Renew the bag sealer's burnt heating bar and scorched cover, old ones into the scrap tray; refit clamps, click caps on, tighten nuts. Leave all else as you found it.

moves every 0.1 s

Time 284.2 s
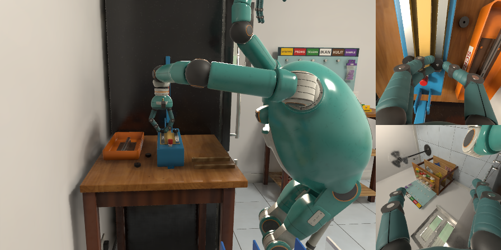C512 R596441604555572543427566483126t500425646i512574647m488574647e554471561 L472571552500600500400500497014t500516644i512485646m488486646e509511487

L500499501501559500500
L500500500501559500500
L501500500500558500500t500485494i500512496m500511496
L501499500500558500500t500486494i500511496
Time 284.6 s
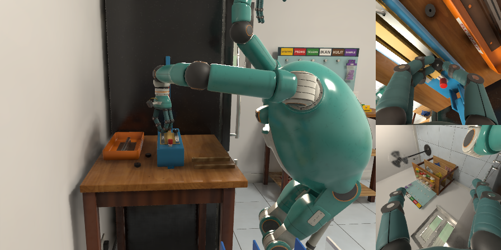C512 R596441604555572543427566483126t500425646i512574647m488574647e554471561 L472571552500600500433500574014t500516644i512485646m488486646e509512487

L501499500500559500500m500510496
L501500500500559500500
L501500500500558500500
L500499500500558499500e500499501
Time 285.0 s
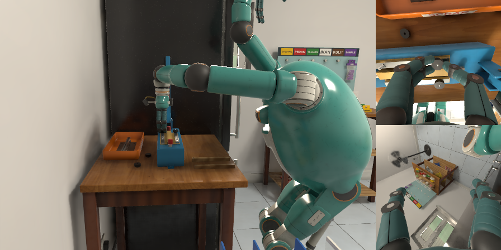C512 R596441604555571543427566483126t500425646i512574647m488574647e554471561 L473571552500600500513500599014t500516644i512485646m488486646e509514487

L500499500500559499500
L501500500500558500500
L500500500500558500500
L500499499500559500500
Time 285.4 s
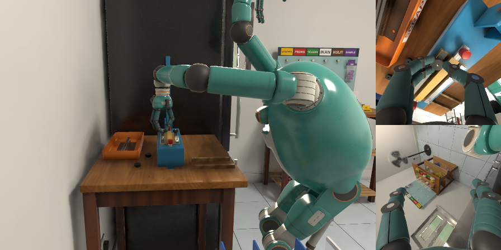C512 R596441604555572543427566483126t500425646i512574647m488574647e555471561 L473571552500600500584500554013t500516644i512485646m488486646e509514487

L500499499501559500500
L500500499500558499500
L500500500500559499500
L500499500500559500500t500485494i500512496m500511496
